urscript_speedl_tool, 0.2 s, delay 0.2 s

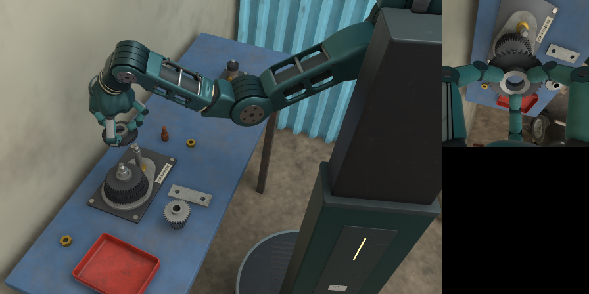R -217 697 676, 0 100 0, 86 0 -50, 34, tips 0 -26 136, 22 13 136, -21 12 136. Base. Camera 897, 2 74 68, 100 -3 0

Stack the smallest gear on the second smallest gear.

speedl(in_tool([-0.013, 0.004, 0.150, 0.00, 0.00, 0.00]), a=5)
rq_move(221)
set_thumb([0.000, 0.000, 0.000])
set_index([0.000, 0.000, 0.000])
set_middle([0.000, 0.000, 0.000])
set_base([0.000, 0.000, 0.00])
